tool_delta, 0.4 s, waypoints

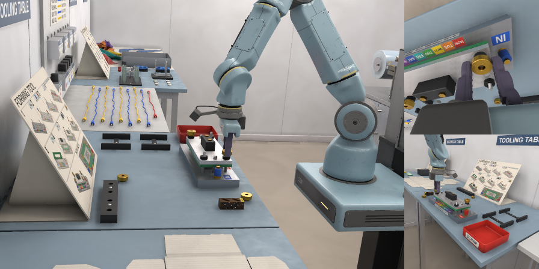R 93 392 1250, 0 100 0, 7 0 -100, 27. Base. Camera 480, 2 27 96, 100 -7 0

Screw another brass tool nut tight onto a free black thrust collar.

R509504500500500581473 B500500500
